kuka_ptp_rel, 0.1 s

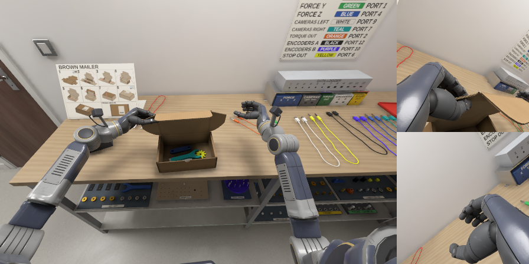R joints 48 27 -43 97 32 -33 66, 643 -235 1081, 70 68 -22, 71 -69 10, 48, tips 15 16 124, 21 78 125, 4 79 125, -12 79 122, -27 81 109. L joints 51 54 -68 74 118 -41 6, 618 121 1071, 2 -97 -25, -99 1 -12, 0, tips 15 -38 124, 17 -49 124, 3 -51 126, -13 -52 121, -29 -50 109. Torso joints 609. Base. Head -5 44. Camera 115 -8 1474, 71 -6 -70, -9 -100 0

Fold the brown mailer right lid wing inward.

R: PTP_REL {A1 -1.11, A2 -0.26, A3 0.23, A4 -1.06, A5 -0.75, A6 0.84, A7 0.86}
R: GRIP(47.8)
L: SET_thumb({thumb_x -0.8, thumb_y 0.5, thumb_z -1.1})
L: SET_index({index_x -0.4, index_y 0.9, index_z -1.0})
L: SET_ring({ring_x -0.4, ring_y -1.2, ring_z 0.7})
L: SET_little({little_x -1.1, little_y -0.5, little_z 0.6})
